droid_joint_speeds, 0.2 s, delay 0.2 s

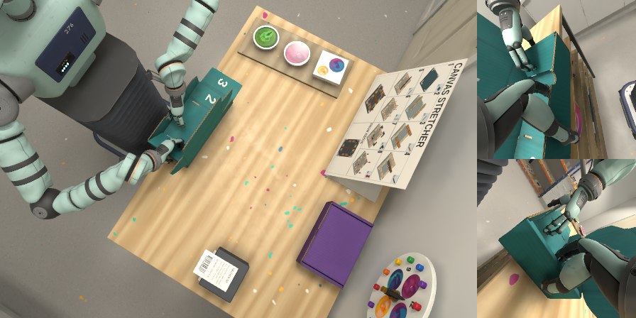R joints 38 42 -33 113 91 -79 -16, 442 -85 892, 23 8 -97, 4 100 9, 43, tips 12 11 104, 17 67 105, 3 67 105. L joints 88 50 -97 124 71 -58 69, 368 53 875, -13 16 -98, -59 79 20, 81, tips 14 5 103, 18 -89 104, 3 -89 105. Torso joints 252. Base. Camera 726 -166 1902, -9 17 -98, 86 50 1

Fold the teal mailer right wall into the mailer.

[0.06, -0.04, -0.10, -0.11, -0.04, -0.07, 0.03, 0.53, 0.005, -0.010, 0.000, 0.000, 0.000, 0.000, 0.000, 0.014, 0.000, 0.00, -0.01, 0.00, 0.00, 0.00, 0.00, 0.01, 0.00, 0.000, 0.000, 0.000, 0.000, 0.000, 0.000, 0.000, 0.000, 0.000, 0.000, 0.000, 0.000, 0.00]
